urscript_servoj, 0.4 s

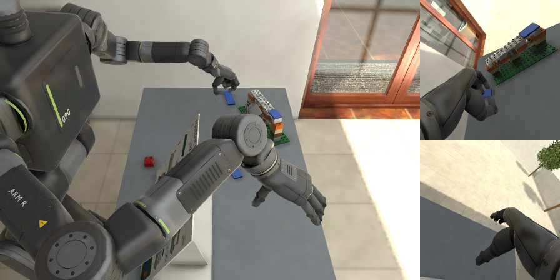R joints 86 37 -80 95 -124 78 -121, 567 -146 1095, 0 0 -100, 100 0 0, 96, tips 15 -12 123, 21 106 124, 4 106 125, -13 107 122, -28 104 102. L joints -15 49 15 104 28 -65 38, 370 531 870, 0 0 -100, -83 -56 0, 10, tips 17 -29 107, 18 -65 108, 6 -43 74, -10 -40 65, -22 -39 58. Torso joints 382. Base. Camera 478 -599 1688, -11 72 -69, 99 15 0
servoj([1.5060, 0.6432, -1.3949, 1.6550, -2.1600, 1.3602, -2.1199]) # right
rq_move(0) # right
set_thumb([0.015, -0.012, 0.123]) # right
set_index([0.021, 0.106, 0.124]) # right
set_middle([0.004, 0.106, 0.125]) # right
set_ring([-0.013, 0.107, 0.122]) # right
set_little([-0.028, 0.104, 0.102]) # right
servoj([-0.2652, 0.8490, 0.2597, 1.8080, 0.4932, -1.1308, 0.6715]) # left
rq_move(227) # left
set_thumb([0.017, -0.029, 0.107]) # left
set_index([0.018, -0.065, 0.108]) # left
set_middle([0.006, -0.043, 0.074]) # left
set_ring([-0.010, -0.040, 0.065]) # left
set_little([-0.022, -0.039, 0.058]) # left
set_torso([0.382])
set_base([0.000, 0.000, 0.0000])

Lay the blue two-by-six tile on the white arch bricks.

servoj([-0.2581, 0.9422, 0.2606, 1.5265, 0.7551, -0.8843, 0.3499]) # left
rq_move(178) # left
set_thumb([0.016, -0.016, 0.107]) # left
set_index([0.017, -0.077, 0.108]) # left
set_ring([-0.010, -0.040, 0.066]) # left
set_little([-0.021, -0.039, 0.059]) # left
set_base([0.000, 0.000, -0.0001])
